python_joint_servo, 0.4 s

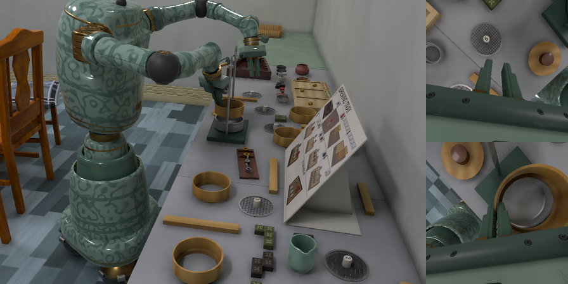R joints 100 30 -94 111 -122 77 -1, 489 -21 111, 16 34 -93, 89 -46 -1, 4. L joints 119 52 -113 91 -90 69 -41, 598 261 154, 22 -31 -92, -82 -57 0, 18. Torso joints 240. Base. Camera 701 -1390 618, -15 89 -44, 98 18 4
right.servo_j([1.746, 0.520, -1.635, 1.930, -2.129, 1.338, -0.020])
right.gripper.move(0.004)
left.servo_j([2.084, 0.903, -1.979, 1.585, -1.579, 1.212, -0.717])
left.gripper.move(0.018)
torso.move(0.240)
base.move(0.000, 0.000, 0.000)

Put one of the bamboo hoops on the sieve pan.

right.servo_j([1.703, 0.503, -1.655, 1.899, -2.160, 1.303, -0.015])
right.gripper.move(0.000)
